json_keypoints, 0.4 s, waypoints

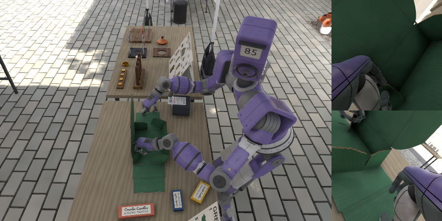R 496 -302 26, 7 3 -100, 89 44 8, 28, tips 16 17 107, 16 77 107, 6 43 75, -10 40 66. L 581 2 42, 41 -2 -91, -79 50 -36, 0, tips 15 -40 106, 19 -53 108, 7 -46 60, -10 -43 56. Base. Camera 574 856 1108, -12 -73 -67, -99 14 1
{"right": {"points": [486.6, -305.8, 145.2, 474.2, -312.6, 23.7, 516.9, -291.6, 27.6], "thumb": [15.7, 17.3, 106.7], "index": [16.1, 76.8, 107.3], "middle": [6.1, 43.3, 74.6], "ring": [-10.1, 40.4, 66.2]}, "left": {"points": [531.9, 3.6, 151.7, 573.5, 6.6, 38.8, 589.2, -3.3, 46.0], "thumb": [15.1, -39.8, 105.7], "index": [19.1, -53.3, 108.5], "middle": [6.6, -45.9, 60.1], "ring": [-10.1, -42.9, 55.9]}, "base": [0.0, 0.0, 0.000]}

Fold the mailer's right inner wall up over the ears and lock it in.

{"right": {"points": [526.4, -354.7, 148.2, 515.8, -364.0, 26.7, 552.5, -333.6, 30.5], "thumb": [16.0, 16.7, 106.6], "index": [16.3, 76.4, 107.1], "middle": [6.1, 42.7, 74.5], "ring": [-10.1, 40.2, 66.0]}, "left": {"points": [534.5, 6.2, 142.4, 574.3, 9.0, 28.7, 590.2, -1.0, 35.8], "thumb": [18.8, -55.5, 94.2], "index": [22.2, -38.1, 96.5], "middle": [6.5, -45.3, 62.6], "ring": [-10.0, -42.1, 56.5]}, "base": [-0.1, 0.0, 0.000]}
